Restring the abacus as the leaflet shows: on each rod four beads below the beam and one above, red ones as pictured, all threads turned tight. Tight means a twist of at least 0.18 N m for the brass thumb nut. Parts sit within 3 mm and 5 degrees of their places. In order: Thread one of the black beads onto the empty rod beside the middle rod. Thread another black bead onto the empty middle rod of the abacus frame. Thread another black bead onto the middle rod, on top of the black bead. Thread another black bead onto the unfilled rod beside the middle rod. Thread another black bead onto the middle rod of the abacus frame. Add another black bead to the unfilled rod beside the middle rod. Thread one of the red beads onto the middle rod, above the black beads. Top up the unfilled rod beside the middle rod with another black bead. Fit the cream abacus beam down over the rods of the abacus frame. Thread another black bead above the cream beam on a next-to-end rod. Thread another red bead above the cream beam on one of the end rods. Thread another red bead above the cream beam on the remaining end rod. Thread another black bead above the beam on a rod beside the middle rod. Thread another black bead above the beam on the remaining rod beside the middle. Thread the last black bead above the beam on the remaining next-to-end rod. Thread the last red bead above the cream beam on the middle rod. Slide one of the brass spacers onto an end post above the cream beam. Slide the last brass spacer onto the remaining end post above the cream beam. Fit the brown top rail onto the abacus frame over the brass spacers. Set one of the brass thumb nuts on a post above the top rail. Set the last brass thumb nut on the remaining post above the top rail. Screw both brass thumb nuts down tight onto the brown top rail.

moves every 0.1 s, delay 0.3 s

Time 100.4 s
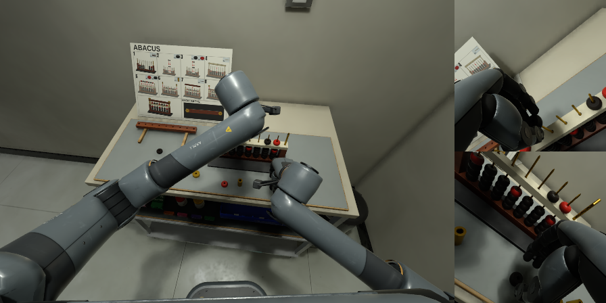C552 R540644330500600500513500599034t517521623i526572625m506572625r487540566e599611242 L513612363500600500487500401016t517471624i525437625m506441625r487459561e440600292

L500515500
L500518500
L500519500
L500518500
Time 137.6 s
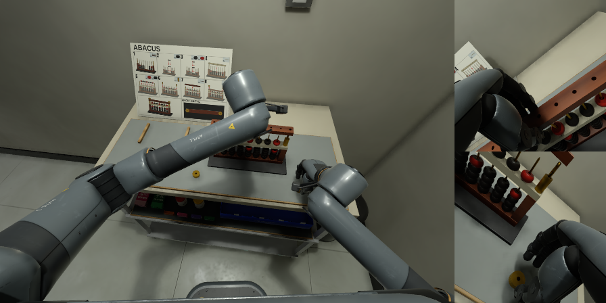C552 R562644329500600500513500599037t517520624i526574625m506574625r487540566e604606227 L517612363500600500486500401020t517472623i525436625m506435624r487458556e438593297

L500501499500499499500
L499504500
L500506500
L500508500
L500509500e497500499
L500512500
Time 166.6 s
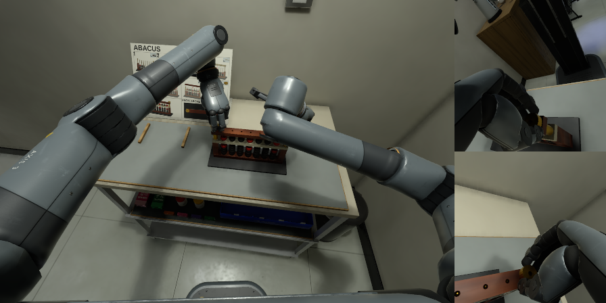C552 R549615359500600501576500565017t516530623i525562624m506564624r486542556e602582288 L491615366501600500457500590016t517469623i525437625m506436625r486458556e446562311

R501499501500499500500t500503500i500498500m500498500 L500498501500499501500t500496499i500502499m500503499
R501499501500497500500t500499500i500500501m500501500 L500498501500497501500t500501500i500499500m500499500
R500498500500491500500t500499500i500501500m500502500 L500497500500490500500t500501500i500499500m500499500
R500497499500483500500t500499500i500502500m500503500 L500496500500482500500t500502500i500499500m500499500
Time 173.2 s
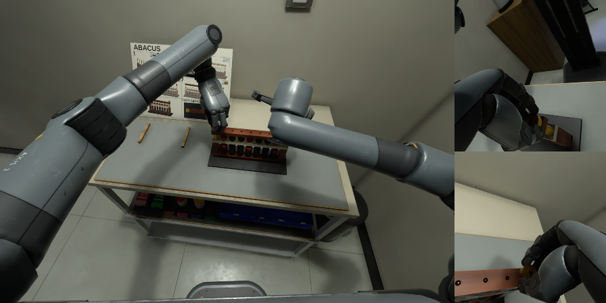C552 R549615358499600500571500571017t516530624i525562624m506565624r486543556e606575288 L490615366501600500449500586017t517469623i525437624m506435624r487458557e443563311

hold
R501499500499498500500t502508498i500496499m500496499 L501499500500499500500t500493498i500504499m500504499
R501499500499496500500t500501500i500499500m500499500 L501499500500497500500t500499500i500501500m500501500
R501497500500490500500t500499500i500501500m500501500 L501497500500491500500t500501500i500499500m500499500
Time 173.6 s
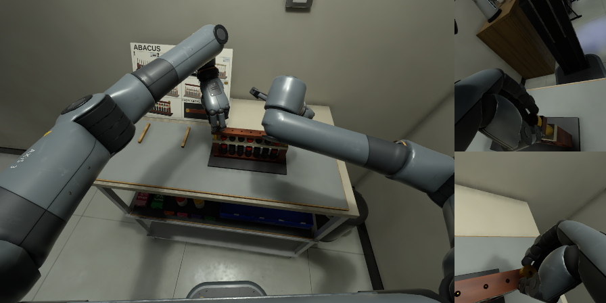C552 R549615358500600500576500565016t516530624i525562624m506565624r486543556e604577290 L491615366500600500456500590017t517469623i525437624m506435624r487458557e446562311

R501496500500483500500t500499500i500502500m500502500 L501496500500483500500t500502500i500498500m500498500
R500498499500470500500t500499500i500503500m500503500 L500497500500471500500t500502500i500498500m500498500e463510493
R500500498500459500500t500499500i500503500m500503500 L500499499500461500500t500502500i500498500m500497500
R500500498500455500500t500496499i500505500m500503500r500499504 L499500498500456500500t500503500i500497500
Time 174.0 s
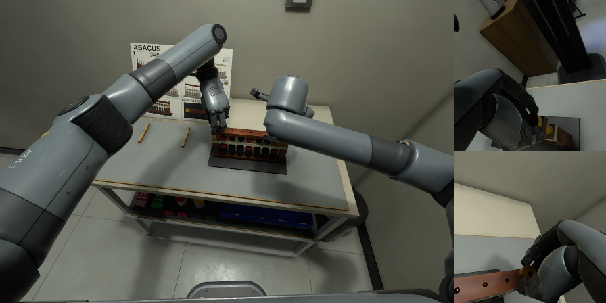C552 R549614358500600500572500570019t517528624i525563625m506565625r486543556e605576289 L491614366500600500451500587019t517471624i525435625m506434625r487458557e444562311

R500500498500454500500r500497506e525475471 L500500499500455499500i500497500
R500500498499453500500r500497507 L500500499500455499500t500502500r500501502
R501500498499454501500t500499500r500499505 L500500499500455499500t500502500i500499500r500501505e460509478
R501500499500454501500r500500504 L500501499501455499500r500501505
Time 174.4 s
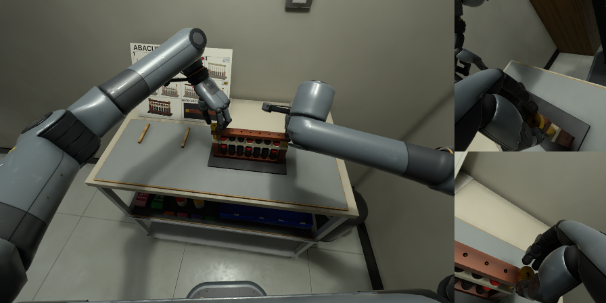C552 R549614358501600500526500597026t517525624i525566625m506569625r486543557e616569279 L491614366499600500414499550025t517473624i525432625m506431625r487458557e426569307

R501500499500455501500t500501501r500500503 L500501499501456499500r500501506
R501500499500457501500t500501500r500500502 L501500499500458499500r500501505
R501500500500458501500 L501500500500459499500
R501500501500457500500 L501501500501458500500r500500502
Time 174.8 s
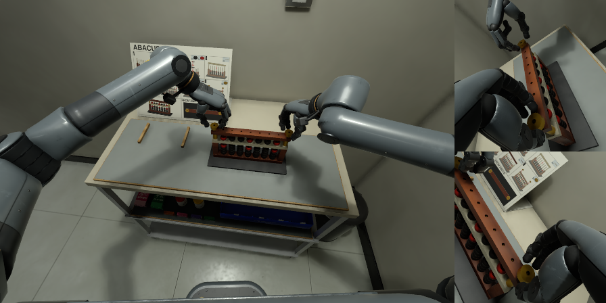C552 R549614358501600499458501591030t517523623i526569625m506570625r487540565e622558271 L491613366499600500401499485028t517475624i526430625m506431625r487459561e409573298

R500499500500455500500 L502501499501456500500
R500499499499453501500 L502501500501455500500
R500499500499453501500 L501501500501455500500
R500500500499453500500e474510534 L501501501500454500500
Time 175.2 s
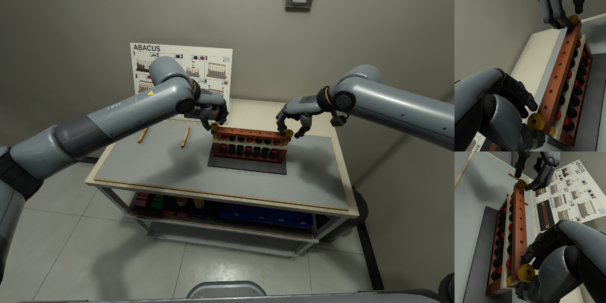C552 R550614358501600500412501548029t517524623i526569625m506570625r487540566e621555275 L491613365500600499429499430029t517476624i526430625m506431625r487460566e404576293

R500500500499454500500 L500501501500455500500
R499500500499453500500 L500501500500455501500
R499501500499453499500 L501501500500455501500
R499502500500462499500 L501502500500463501500
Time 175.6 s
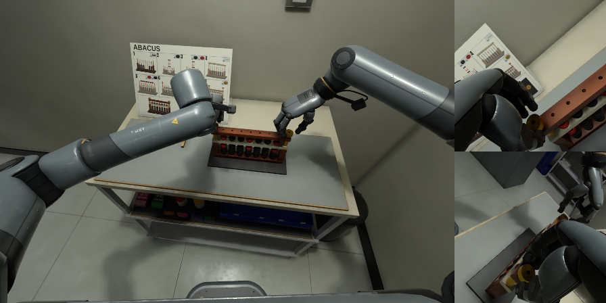C552 R550614357500600500402500481029t517524623i526569625m506570625r487540567e612561287 L492613365501600500488500401029t517476624i526430625m506431625r487460566e411582294

R499503500500473500500 L500503499500474501500
R500502499499485500500 L500502499500486501500e514499504
R499500499499494499500 L500500499500495501500
hold
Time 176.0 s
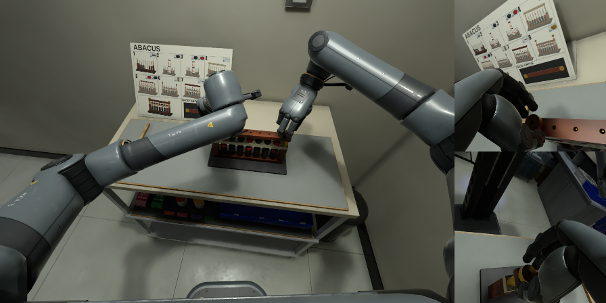C552 R550614358500600500434500425029t517524623i526569625m506570625r487540567e599563299 L492614366501600500549500413029t517476624i526430625m506431625r487460566e427587299

hold
Rt500501500i500499500m500498500 Lt500499500i500502500m500502500
R500500500500501500500t500504500i500495500m500494500 L501500500500501500500t500495500i499506500m500506500
R500500500501502500500
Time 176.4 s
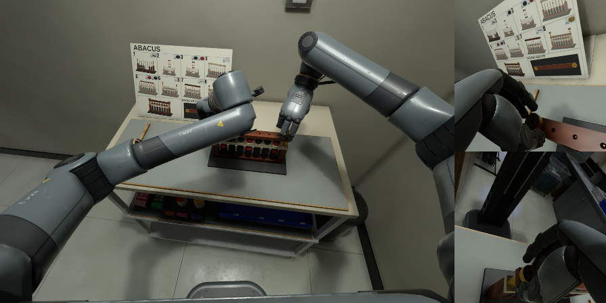C552 R550615358500600500445500417029t517524623i526569625m506570625r487540567e596563301 L492615366500600500560500420029t517476624i526430625m506431625r487460566e430587300

R500500500500502500500t500504500i499495500m500494500 L500500500500502500500t500496500i499506500m500506500
R500500500500503500500t500504500i499495500m500499499 L500500500499504500500t500496500i499506500m500500499
R500500500500506500500i499495500 L500500500499506500500t499500500i500502500m500502499
R501500500500512500500t500500499i500499500m500497499e509497494 L500500499500511500500t500495498i500504498m500505498r500500499
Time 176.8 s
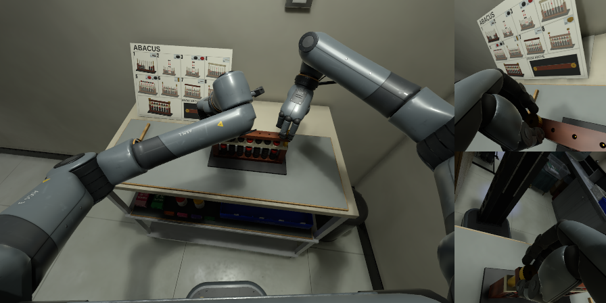C552 R550615358500600500443500418021t517527623i525565625m506566625r487540567e597563301 L492615366500600500559500419020t517472624i525436625m506435625r487460566e430587300

R500500500500518501500t501505498i500497498m500493498r500500499 L500501499500518500500t500490497i500505498m500507498r500500497
R500499500500528501500t501511497i500494498m500490497r500500497 L500500499500528500500t501489497i500506498
R500499500501537500500t501515496i499492497m500490496 L500500499500537500500t500488497i499507498m500507498r500500497
R500499500501541500500r500500497 L499500499500541500500t500487497r500500497e464490489
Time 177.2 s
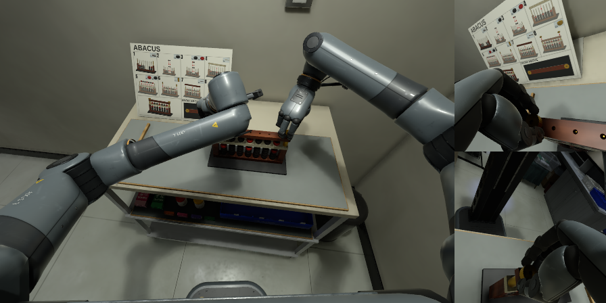C552 R550615357500600500433500426019t517529623i525563625m506566625r487540566e598563299 L492615366500600500547500412018t517471623i525437625m506436625r487460566e427587299

R500499500500542501500t501513497r500500497e528491471 L499500499500542500500t501486496i499508498m500508497r500500497
R500499501500542501500r500500497 L499500500500542500500r500500497
R500499501501542501500r500500497 L498500500500542500500r500500497
R500499501501543501500t501513496r500500497 L498500500499542500500t500486496
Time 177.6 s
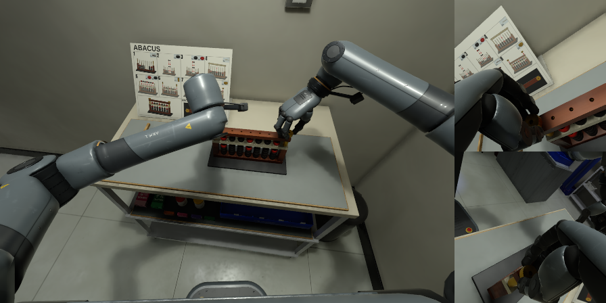C552 R550615357501600500404501472016t517530623i525561624m506565625r487540563e609563291 L492615366499600500495500400017t518470623i525438625m506436625r487460562e415584296

R500499501501543501500 L498500500499543500500r500499498
R501500502501542501500r500501498 L498500501500542499500
R501500501501542501500 L498500501500542499500
R500499501501541501500 L498500501499542500500r500499499
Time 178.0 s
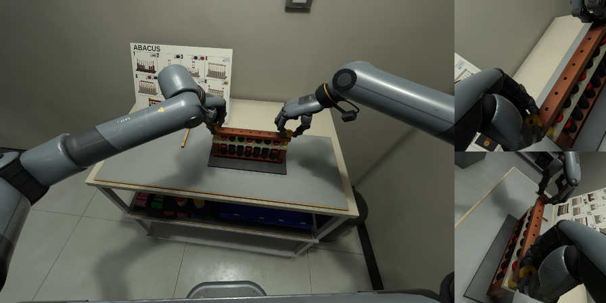C552 R549615357501600499406501534016t517531623i525562624m506565625r487540559e618557279 L492615365499600500437499422016t518470623i525438625m506436625r487460559e405578293

R500499502500542500500r500501499 L498500502499542500500
R500500501500542500500 L498500502500542500500
R500500501501542500500 L499500502500542500500
R500499502501542500500 L499499502500542501500
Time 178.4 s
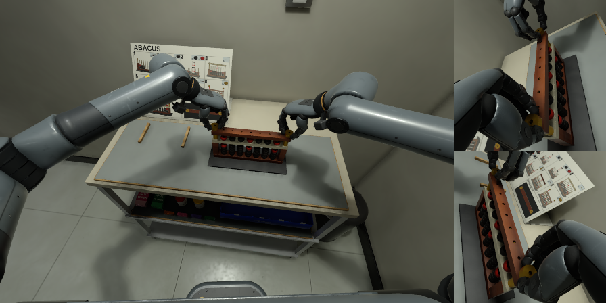C552 R549615357500600499443501582016t518531623i525562624m506565625r487541558e622554271 L491615365500600500403500474016t518470623i525438625m506436625r487458557e406572296

R501500502501542500500 L499499502500542501500
R501500502500542500500e482519524 L499500502499542501500
R501499502500542500500 L500500502499542501500
R501500502500542500500 L500500502500542501500
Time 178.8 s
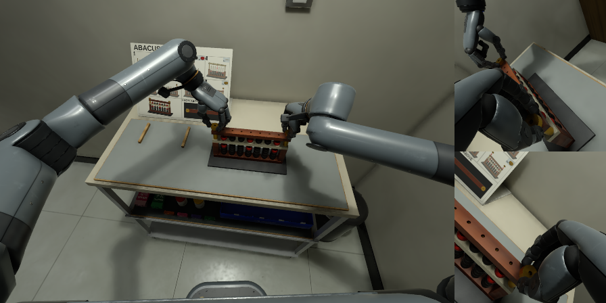C552 R549615358500600500503500600016t518530623i525562624m506564625r487542557e620562274 L491615365500600501407500536016t518470623i525438625m506436625r487458557e418569304

R501500501500539500500 L500499502500540501500
R501499500500530499500 L501499501500531501500
R501499500500518499500 L501499501500519501500
R501499500500508499500
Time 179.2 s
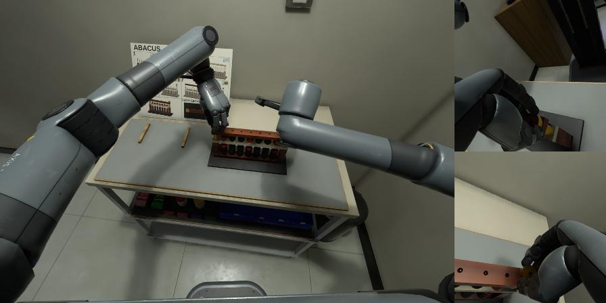C552 R549615359499600500561500579016t518530623i525561624m506564625r487542557e611571285 L491615366501600500445500584016t518470623i525437625m506436625r487458557e438564311

Rt499514496i500494498m500492497r500501499
L501499500500501501500
R501499500499500500500
hold
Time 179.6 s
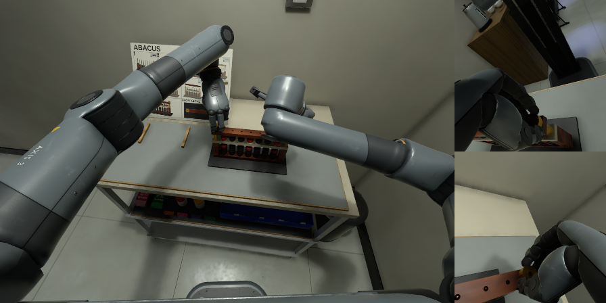C552 R549615359500600500578500562016t517530623i525561624m506564625r487542557e604576290 L491615366500600500466500594016t518470623i525437625m506436625r487458557e451560312

hold
R501499500500498500500t500511497i500496499m500494498 L501499501501499500500t499490497i500506498m500506498
R501499500500496500500t500504499i500499499m500498499 L501499501501497500500t500497499i500502499m500502499
R501497499500490500500t500499500i500501500m500501500 L501497500500490500500t500501500i500499500m500499500
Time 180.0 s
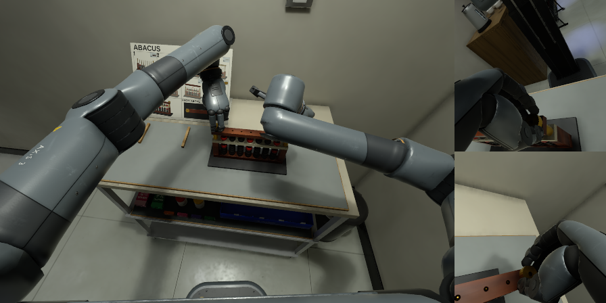C552 R549615359500600500578500562016t517530623i525561624m506564625r486543556e603576290 L491615366500600499467501594016t518470623i525437625m506436625r487458557e451559311

R501496499500482500500t500499500i500501500m500501500e515488490 L501496500500482500500t500501500i500499500
R500497499500470500500t499499500i500502500m500502500e524482482 L500497500501470500500t500502500i500498500m500499500e459509497
R500499498500459500500t499499500i500503500m500503500 L500498499501459500500t500503500i500498500m500498500
R500500497500453500500t499497500i500504500m500504500 L499499499500454499500t500505500i500495499m500496499r500501501
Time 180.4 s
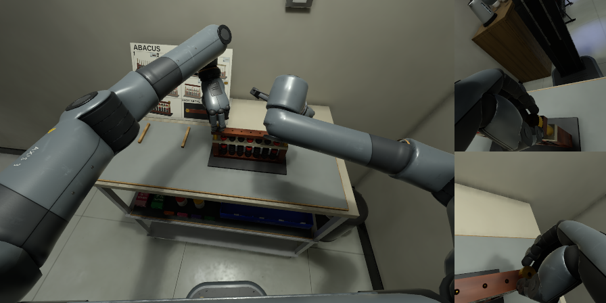C552 R549615359500600500572500570019t517528623i525562624m506565625r486543556e605575289 L491614366500600500458500591019t518471623i525436625m506434625r487458557e448560311

R500501497500452500500t499497499 L500499500500453499500t500503500i501495499r500501505e448516482
R500500498500453501500t500498500i500503500m500502500r500499502 L500500500500453499500t499502500i500497499r500501505
R500500498500452501500i500503500r500499505 L500500499500452499500r500501506
R500499498500453501500r500499505 L500499498500453498500i500501500r500501505e461505478
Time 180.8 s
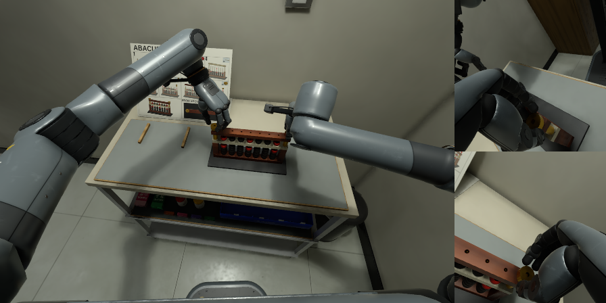C552 R549614358501600500520500598025t517525624i525565624m506568625r486543556e616567280 L491614366499600500414499551026t518475623i525432625m506432625r487458558e428566308

R501499498500455501500r500499505 L500500499501455499500
R501499500500456501500r500499505 L501500500501456499500r500500502
R501500501501457500500r500499505 L502500499501457499500r500500501
R501500501501456500500i500501501 L502500499500456499500
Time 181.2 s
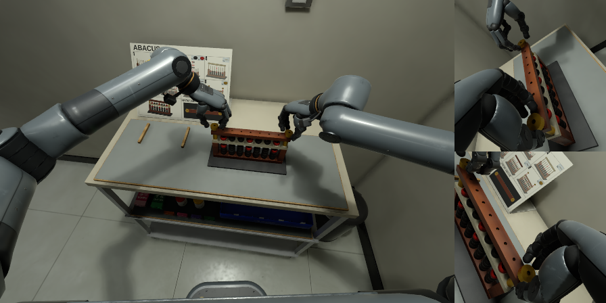C552 R549614358501600499453502588029t517524624i526569624m506569625r487542561e622557271 L491614366499600500401499484029t517476623i526430624m506430624r487460565e410570299

R501499500500454501500 L502500500501455499500
R499498499499453501500 L501500500501454499500
R499499499499453501500 L501500501501453499500
R500500500500453500500e475510533 L501500501501453500500
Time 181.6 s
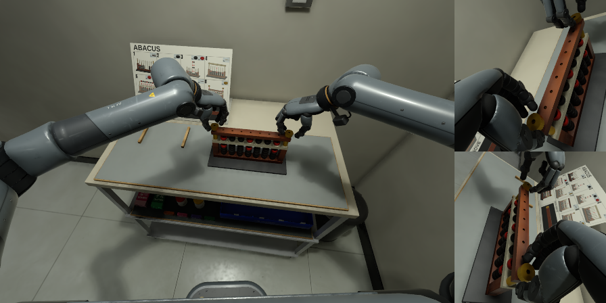C552 R550615358501600500409501541029t517524624i526570625m506569625r487541566e621554275 L491614365499600499431499427029t517476623i526430624m506430624r487460566e403572294

R500500501500453500500 L501500501500453501500
R500500501500452500500 L501500501500453500500
R500501500500453500500 L501501501501453500500
R500501500500461499500 L501501500500461501500e536505512
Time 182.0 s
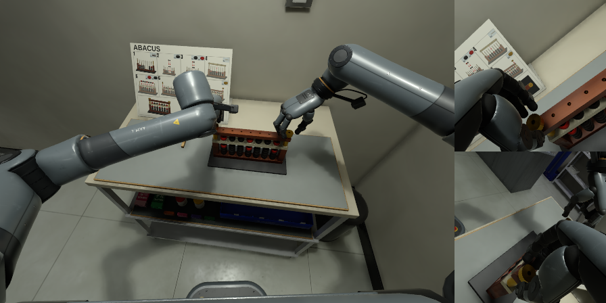C552 R550614357500600500404500473029t517524624i526570625m506569625r487541566e612560287 L492614365501600500494500400029t517476623i526430624m506430624r487460566e409579295

R500502500500473499500 L501502499500473502500
R499502500500484499500 L500501499500485501500
hold
R499500500500499500500 L499500500500499501500
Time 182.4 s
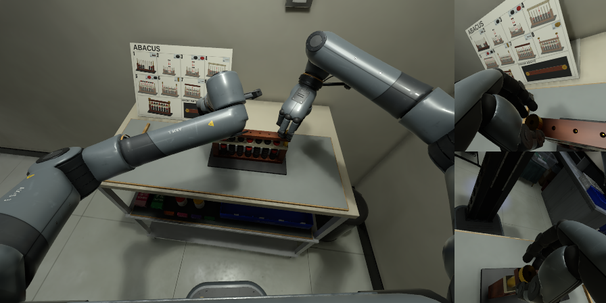C552 R550614357499600500433500425029t517524624i526570625m506569625r487541566e600562299 L492614366501600500548499413029t517476623i526430624m506430624r487460566e425583300

hold
Rt500501500i500497500m500498500 L500500500500500500500
Rt500505500i499493500m500494500 Lt500496500i500504500m500504500
R500500500500501500500 L500500500500501500500
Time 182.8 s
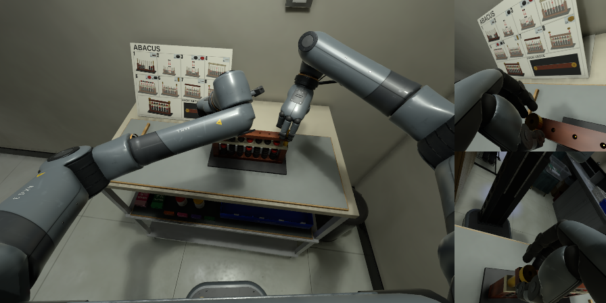C552 R550615358500600500445500417029t517524624i526570625m506569625r487541566e597563301 L492615366500600500560500420029t517476623i526430624m506430624r487460566e429584301

R500499499500502500500t500505500i499493500m500494500 Lt500496500i500504500m500504500
Rt500504500i500497499m500499499 L500500500500501500500t500497500i500504500m500504500
R500500500500503500500t501504499i500496499m500497499 L500499500500503500500t500497500i500504500m500504500
R500500501500505500500t501510497i500494498m500495497r500500498 L500500500500506500500t500502500i500504500m500499500
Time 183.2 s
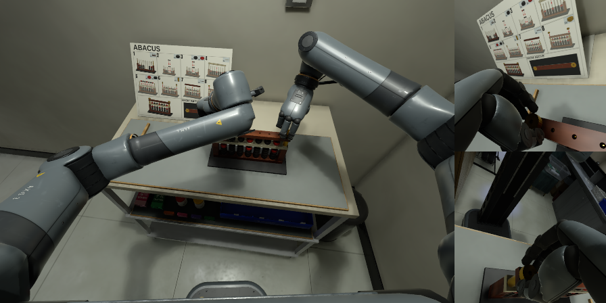C552 R550615358500600500444500417021t517527624i525564625m506565625r487541566e597563301 L492615366500600500559500419022t517472623i525434624m506434624r487460566e429584301

R500500500500510500500t501512496i499493497m500493497r500500497e507497495 L500500499500510500500t500499500i500499500m500501500
R500500500500515500500t501510498i499493498 L500500499500515500500t501493499i500501500m500503499
R500499500500525500500t501509498m500494498r500500497 L500500499500525500500t501488497i500505498m500506498r500500497
R500499500501535501500t502511497m500493498r500500497 L500500499500535500500t500492498i500504499m500504498
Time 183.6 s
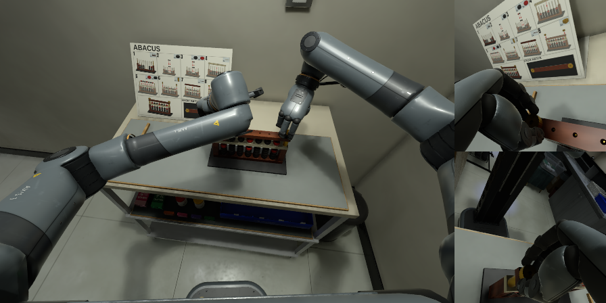C552 R550615358500600500439500421018t517529623i525563625m506564625r487541565e597563300 L492615366500600500554500416020t517473624i525437625m506435625r487460566e427583301

R500499500501540501500t502513496i499492497m500492497e529494474 L499500500500540500500r500500497
R500499500500542501500r500500497 L499500500500542500500t500492498m500505498r500500497
R499500500500542501500t502513496 L499499500500542500500t500490497i500504498r500500497e471486489
R499499501501542501500r500501497 L499499500499542500500t500488496i500505498m500506498r500500497
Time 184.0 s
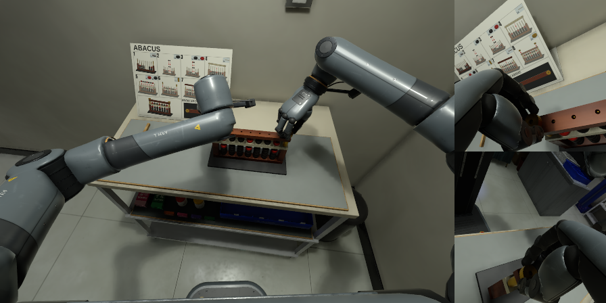C552 R550615357500600500412500453017t516530623i525562625m506564625r487541561e605562294 L492615366500600500515500401017t517470623i525437624m506436624r487460564e418582298

R500499501501543501500 L498500500499542500500t500487496i500506498m500507498r500500497
R500499501500542501500 L498499501500542499500t500487496
R500499501500542500500r500501499 L498499501500542499500m500508497r500499498
R500499501501542500500 L498499501500542500500i499507498
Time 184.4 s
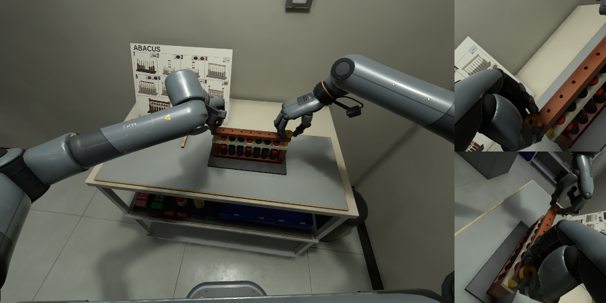C552 R549616357501600500401501514017t517530623i525562624m506564625r487541558e616558282 L492615365499600499454499411017t518469623i525437624m506436624r487460560e406577294

R500499501501541501500 L499499502500541500500r500499499
R500499501501541501500 L499499502499541500500
R500499501501542500500 L499499502499542500500r500499499
R500499501501542500500 L499499502500543500500
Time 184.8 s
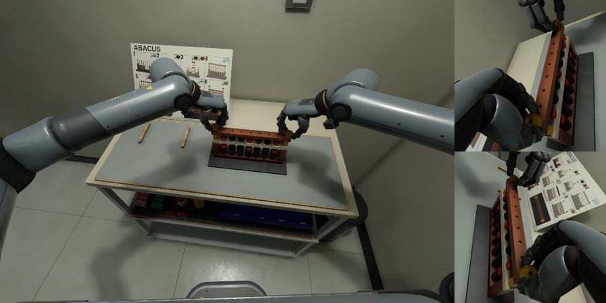C552 R549616357501600499423501564017t517530623i525562624m506564625r487542557e622553273 L491615365500600500414500449016t518469623i525437624m506436624r487459558e403570295

R500499502501542500500 L499499502500542500500
R500500502500542500500 L499499502499541500500
R501499502500542500500e482522524 L500499502499542501500
R501499501500541500500 L500499502500542501500
